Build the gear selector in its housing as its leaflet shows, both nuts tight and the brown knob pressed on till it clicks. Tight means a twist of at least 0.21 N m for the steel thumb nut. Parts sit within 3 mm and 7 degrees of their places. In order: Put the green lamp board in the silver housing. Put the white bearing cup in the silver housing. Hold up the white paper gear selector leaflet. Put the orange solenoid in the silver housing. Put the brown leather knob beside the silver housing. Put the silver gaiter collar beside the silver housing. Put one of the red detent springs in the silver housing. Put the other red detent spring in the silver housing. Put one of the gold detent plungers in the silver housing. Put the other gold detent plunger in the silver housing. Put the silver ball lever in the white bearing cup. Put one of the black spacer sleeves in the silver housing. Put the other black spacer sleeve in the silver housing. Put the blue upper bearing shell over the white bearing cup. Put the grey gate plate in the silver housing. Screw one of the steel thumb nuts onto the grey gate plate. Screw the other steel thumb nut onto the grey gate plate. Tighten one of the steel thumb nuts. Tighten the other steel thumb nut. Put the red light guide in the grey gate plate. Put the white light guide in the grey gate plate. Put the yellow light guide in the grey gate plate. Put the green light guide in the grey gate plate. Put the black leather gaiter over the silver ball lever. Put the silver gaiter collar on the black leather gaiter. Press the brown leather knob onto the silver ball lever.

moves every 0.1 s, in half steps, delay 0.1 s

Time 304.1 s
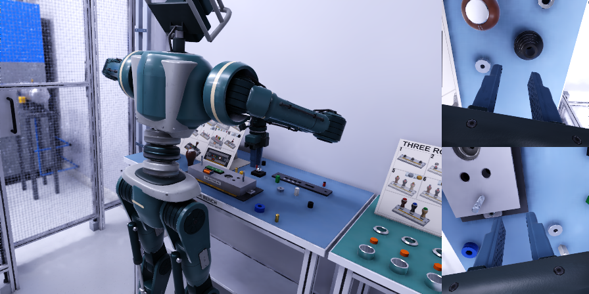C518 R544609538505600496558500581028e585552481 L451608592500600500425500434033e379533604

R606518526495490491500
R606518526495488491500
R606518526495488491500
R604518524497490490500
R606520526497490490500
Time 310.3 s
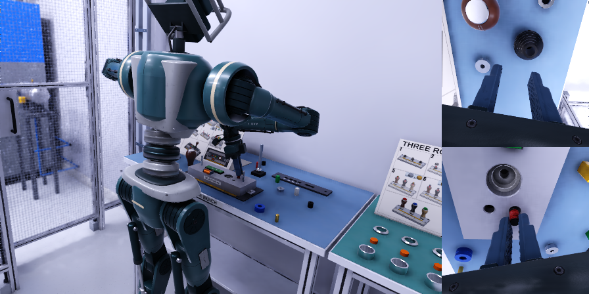C518 R527620539529595489535500594010e574555507 L451608592500600500425500434033e379533604

R500510500
R500510500
R500510500
R500508500
hold
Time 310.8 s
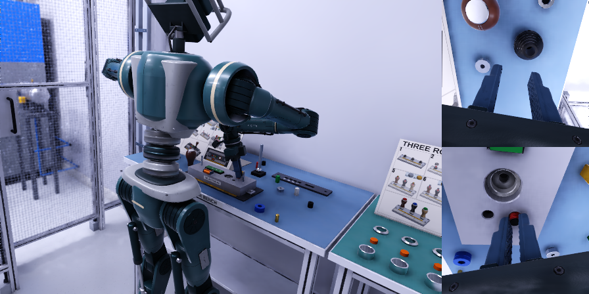C518 R527622539529595489535500594010e574556507 L451608592500600500425500434033e379533604

R499502498
hold
hold
R500500500500500500510
R500500500500500500507
R500500500
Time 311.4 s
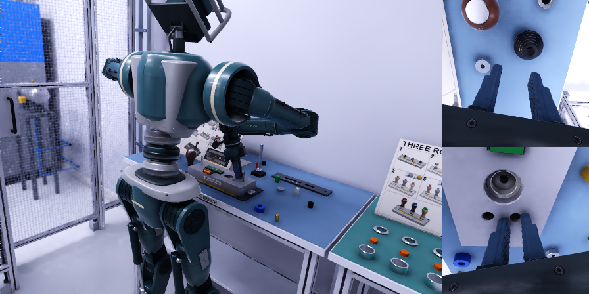C518 R527623539529595489535500594020e574556507 L451608592500600500425500434033e379533604

hold
R500496500 L503500500500498500495
R500476500 L513502497500484500500
R502454499 L526504494500468500500
R505432493500498503500e517440504 L542506491500450500500
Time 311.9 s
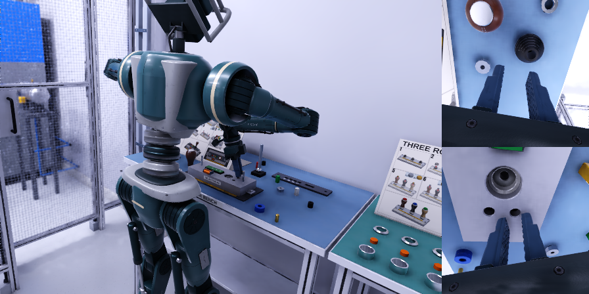C518 R526619539529595490535500594017e574555507 L453608591500600500431500428028e381533605

R509424482501496504500e526430491 L556508489500436500500
R522450455503490513500 L561508488500430500500
R533486428505482522500 L562508487500428500500
R537506414506480526500 L564506486500428500500
R537512414505480525511e538498334 L563506488500426500500
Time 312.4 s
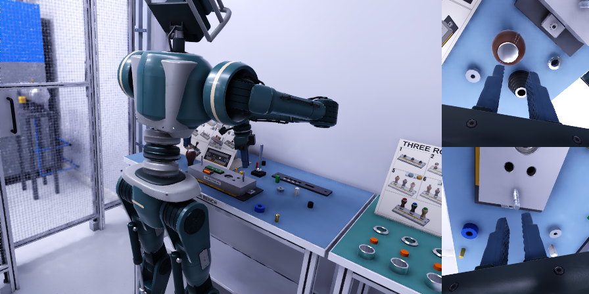C518 R532607527518598496525500597017e584544494 L468611588500600500485500401028e399535614

R540516424505478525500e517496328 L562508490500426500500e571512513
R544522431503478526500 L563508488500428500500e573512512
R543526424501480526500 L562508487500428500500e569514507
R540526414502480524500 L561508488500428500500
R531524406502480524500 L562506490499428498500
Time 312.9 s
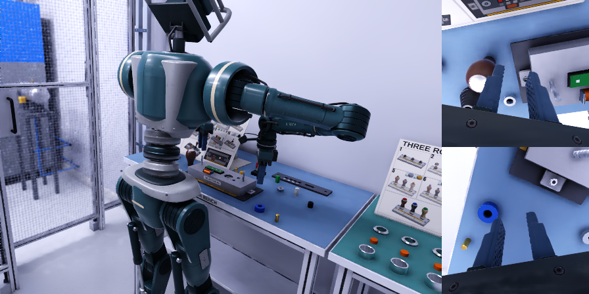C518 R544613505494600500505500600028e587540448 L486613585499600500552501414028e419540618

R524522401499480524500 L562508487499428498500
R528522409498478523500 L562508487500428500500
R531522419497480521500 L563508488500428500500
R527518438496484517500 L563508488500428500500
R519512458498490513500 L563508488500428500500e558514485
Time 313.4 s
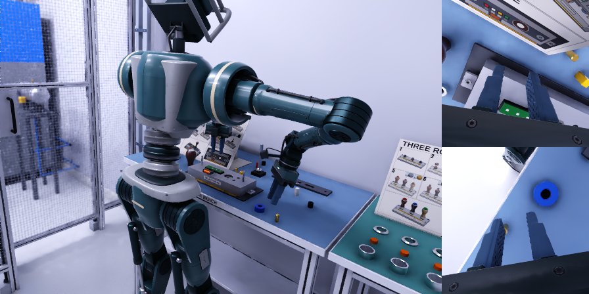C518 R552619481473596497487500599028e571532417 L503615581500600500594500467028e436546616

R510506478500494506500 L563508488500426500500
L563508488500428500500
L561512488500430500500
L556518489500434500500
L542526494502452499500
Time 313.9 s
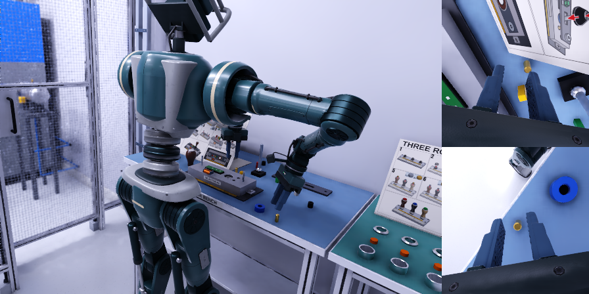C518 R553620477469595495483500599028e568531414 L520618578499600500594501534028e452551611

L525530495502470499500
L512520498
hold
L500500500499500498500
hold
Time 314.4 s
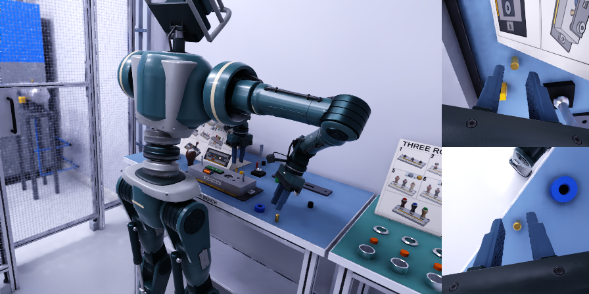C518 R553620477470595495483500599028e569531414 L525623577500600500586500551028e458555607

L500502500500500500500
L497520500
L496538498
L497542500
L500538500500500500472
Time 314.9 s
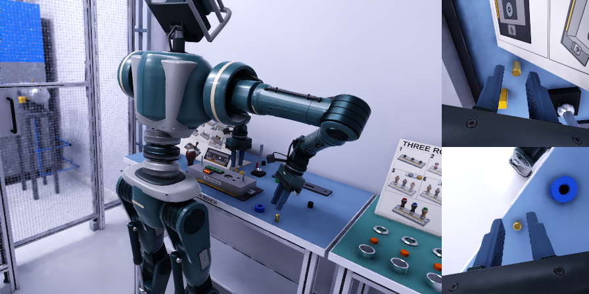C518 R553620477470595495483500599028e569531414 L525628577500600500586500552028e457557607

L500524500
hold
hold
hold
hold
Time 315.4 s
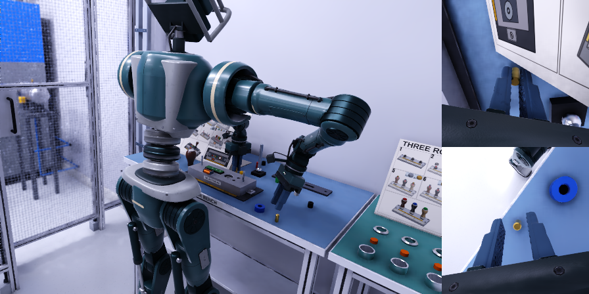C518 R553620477470595495483500599028e569531414 L524632577500600500586500552011e457560605

L502496499
L499476493500506500500
L497454481500516500500
L494448455500536500500
L492452431500556500500
L490460417500566500500e536472490
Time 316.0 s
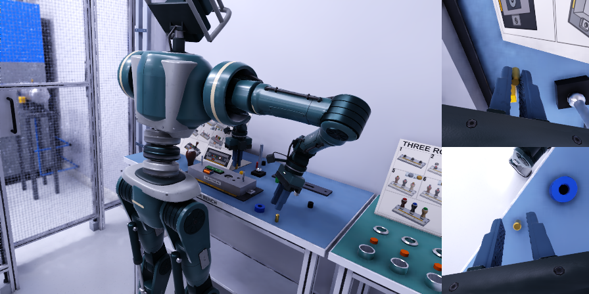C518 R553620477470595495483500599028e569531414 L524624572500600500592500539011e459556606

L490468411500570500500e540478485
L490484411501572502500e545490475
L489500412501572502500
L490508414498570501500
L493510420497564500500
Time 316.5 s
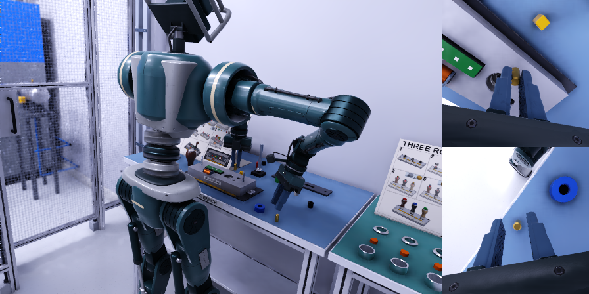C518 R553620477470595495483500599028e568531414 L522618548500600501596500473011e470552601

L494510437499550498500
L495506460500532500500
L497502481500516500500
hold
L500500500
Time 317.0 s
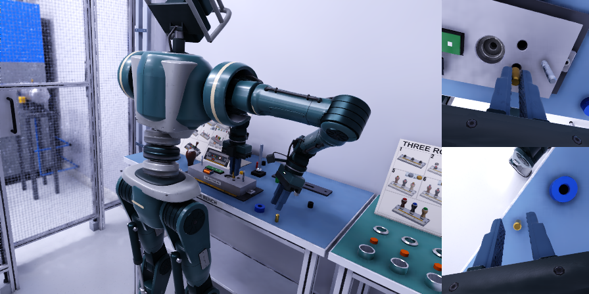C518 R554620477470595495483500599028e568531414 L520620533500600500578500437011e477553594

hold
hold
hold
L501500502
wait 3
L502502499
L502506499
